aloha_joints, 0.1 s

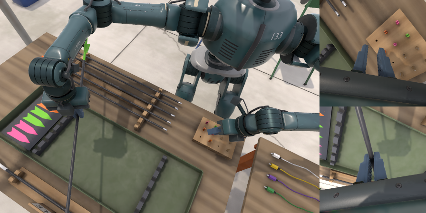R joints 112 75 -106 79 -85 96 -13, 441 -524 980, -1 0 -100, -29 96 0, 7. L joints 93 23 -97 106 -78 60 95, 378 -49 915, -11 -42 -90, -30 88 -37, 20. Torso joints 349. Base. Camera 664 -260 1517, -50 -1 -87, -17 98 9
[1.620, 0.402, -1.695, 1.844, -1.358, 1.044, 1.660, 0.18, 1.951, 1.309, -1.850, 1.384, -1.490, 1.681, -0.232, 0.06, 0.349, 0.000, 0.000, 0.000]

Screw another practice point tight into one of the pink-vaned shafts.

[1.703, 0.370, -1.791, 1.885, -1.407, 1.105, 2.130, 0.18, 1.895, 1.221, -1.835, 1.317, -1.474, 1.634, -0.527, 0.00, 0.349, 0.000, 0.000, 0.000]
